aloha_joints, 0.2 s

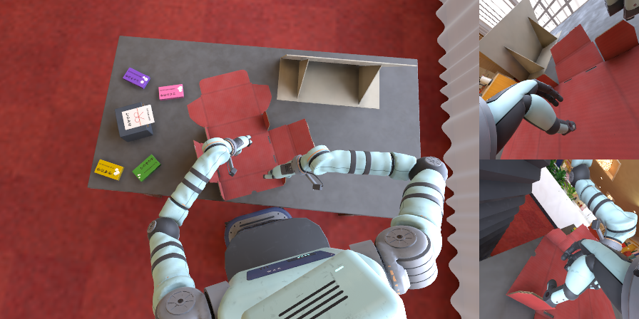R joints 35 55 -64 120 76 -46 -7, 316 -83 883, 3 12 -99, 16 98 12, 29, tips 13 11 90, 13 68 91, 5 37 62. L joints 37 21 -46 85 67 -68 3, 456 4 846, -1 0 -100, -45 89 0, 43, tips 13 -12 105, 17 -68 106, 3 -67 105. Torso joints 333. Base. Camera 199 66 1886, 21 -4 -98, -27 -96 -2
[0.653, 0.365, -0.801, 1.481, 1.171, -1.184, 0.059, 0.53, 0.013, -0.012, 0.105, 0.017, -0.068, 0.106, 0.003, -0.067, 0.105, 0.609, 0.957, -1.109, 2.094, 1.334, -0.797, -0.120, 0.36, 0.013, 0.011, 0.090, 0.013, 0.068, 0.091, 0.005, 0.037, 0.062, 0.333, 0.000, 0.000, 0.000]

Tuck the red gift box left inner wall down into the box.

[0.647, 0.360, -0.802, 1.468, 1.162, -1.167, 0.044, 0.54, 0.013, -0.011, 0.105, 0.017, -0.068, 0.106, 0.003, -0.066, 0.105, 0.529, 0.994, -1.126, 2.141, 1.323, -0.718, -0.229, 0.36, 0.013, 0.011, 0.090, 0.013, 0.068, 0.092, 0.005, 0.037, 0.062, 0.333, 0.000, 0.000, 0.000]
